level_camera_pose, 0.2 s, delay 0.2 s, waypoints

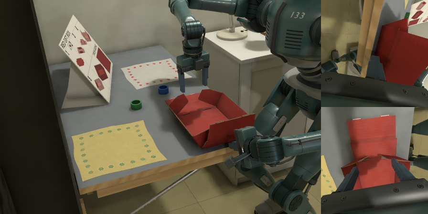R 81 602 1224, 0 100 0, 89 0 45, 84. L 179 677 944, -30 49 82, -17 -87 46, 0. Base. Camera 1488, -3 49 87, 100 7 0
R520651556500600500589500545084 L545669486470549582483413546000 B500500500

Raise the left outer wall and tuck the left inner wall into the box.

R520652557500600500594500534084
